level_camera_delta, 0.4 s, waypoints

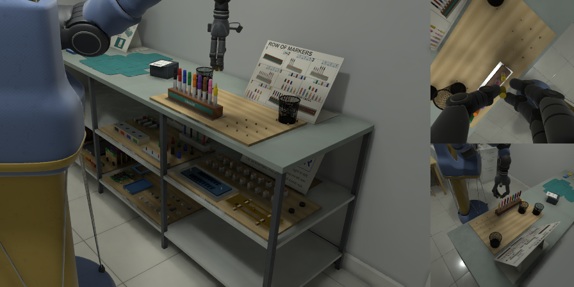R 33 423 1626, 0 100 -1, -20 -1 -98, 10, tips 0 -14 177, 15 23 178, -15 14 179. Base. Camera 1462, 2 43 90, 100 -4 0

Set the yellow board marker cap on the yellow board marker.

R500538499500500500490t500504498i500500500m500492497 B500500500
